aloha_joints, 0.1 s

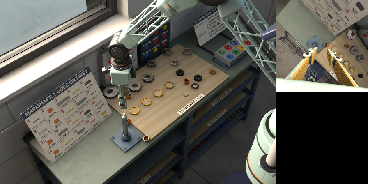R joints -34 36 103 0 41 -7, 656 425 235, -1 0 -100, 65 -76 0, 47. Torso joints 153. Camera -238 1136 1531, 50 -45 -74, -68 -73 -2
[-0.595, 0.628, 1.805, 0.004, 0.714, -0.115, 0.27, 0.153]

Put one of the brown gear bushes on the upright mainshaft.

[-0.585, 0.641, 1.815, 0.000, 0.681, -0.287, 0.27, 0.153]
